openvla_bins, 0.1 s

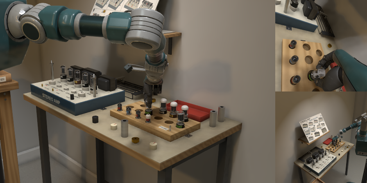R 46 47 1435, 0 95 31, -6 -31 95, 20, tips 14 28 124, 24 63 126, 6 62 125, -10 40 59, -20 38 55. Base. Camera 1361, 1 -95 -31

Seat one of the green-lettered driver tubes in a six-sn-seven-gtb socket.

121 113 129 128 130 129 13 128 128 128 128 128 128 128 128 128 128 128 128 128 128 128 128 128 128
